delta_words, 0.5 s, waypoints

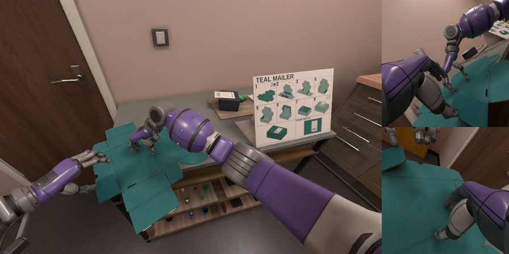R -195 455 386, 0 100 0, -98 0 19, 56, tips 15 13 124, 21 84 125, 4 84 125, -12 86 122. L -287 393 244, 32 77 55, -39 64 -66, 73, tips 15 -3 124, 21 -91 126, 4 -91 125, -12 -92 122. Base. Head -14 40. Camera 1312, 0 64 77, 100 0 0

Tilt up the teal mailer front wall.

R right 3 down 8 near 1 tipright 1 open 5t500496500i500500500m500499500r500500500 L left 16 down 40 near 25 tipaway 7 cw 11 tipright 5 close 1t501501500i500500500m500499500r500501500 B500500500
